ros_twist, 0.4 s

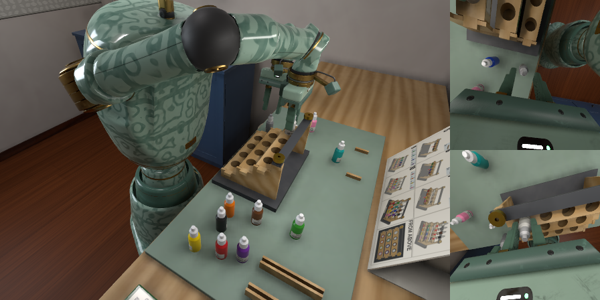R 465 77 964, 0 0 -100, 0 -100 0, 24. L 364 183 929, 0 -24 -97, -100 0 0, 36. Base. Camera 621 -536 1347, -40 67 -63, 85 53 2

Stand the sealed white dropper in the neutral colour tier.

right_twist: {linear: {x: 0.000, y: 0.000, z: -0.015}, angular: {x: 0.00, y: 0.00, z: 0.00}}
right_gripper: {position: 0.018}
left_twist: {linear: {x: 0.000, y: 0.000, z: 0.000}, angular: {x: 0.00, y: 0.00, z: 0.00}}
left_gripper: {position: 0.036}
cmd_vel: {linear: {x: 0.000, y: 0.000}, angular: {z: 0.000}}
